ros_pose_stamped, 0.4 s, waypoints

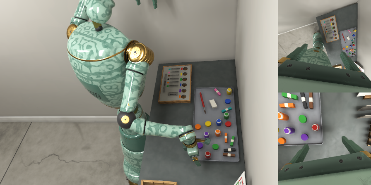R -81 -575 107, 11 -13 -98, -78 -63 0, 110. L 345 -49 637, 0 0 -100, 0 -100 0, 110. Base. Camera -637 -1008 1390, 42 55 -72, 61 -76 -23
right_pose: {position: {x: -0.0809, y: -0.5751, z: 0.1071}, orientation: {x: 0.898, y: -0.431, z: 0.079, w: 0.035}}
right_gripper: {position: 0.1100}
left_pose: {position: {x: 0.3451, y: -0.0486, z: 0.6372}, orientation: {x: 1.000, y: 0.000, z: -0.001, w: 0.000}}
left_gripper: {position: 0.1100}
base: {forward: 0.0000, left: 0.0000, turn_left: 0.000}

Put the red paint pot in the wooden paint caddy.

right_pose: {position: {x: -0.0812, y: -0.5744, z: 0.1076}, orientation: {x: 0.898, y: -0.431, z: 0.080, w: 0.036}}
left_pose: {position: {x: 0.3451, y: -0.0479, z: 0.6372}, orientation: {x: 1.000, y: 0.000, z: -0.001, w: 0.000}}
base: {forward: 0.0068, left: -0.0196, turn_left: 0.099}
